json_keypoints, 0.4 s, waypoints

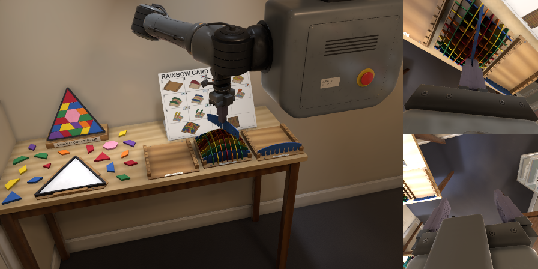R 465 -437 411, 0 0 -100, 0 -100 0, 94. L 387 173 156, 0 0 -100, 41 -91 0, 2. Base. Camera -777 505 840, 83 -18 -53, -23 -97 -4
{"right": {"points": [465.1, -437.4, 531.4, 465.2, -380.2, 411.4, 465.2, -494.2, 411.3]}, "left": {"points": [387.7, 173.1, 276.1, 391.9, 163.2, 156.1, 383.0, 182.8, 156.1]}, "base": [0.0, 0.0, 0.000]}

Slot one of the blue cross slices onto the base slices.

{"right": {"points": [465.4, -437.1, 531.1, 465.4, -380.1, 411.1, 465.4, -494.1, 411.1]}, "left": {"points": [400.8, 250.4, 257.6, 400.4, 240.1, 137.6, 400.2, 260.2, 137.5]}, "base": [-0.1, 0.2, 0.000]}
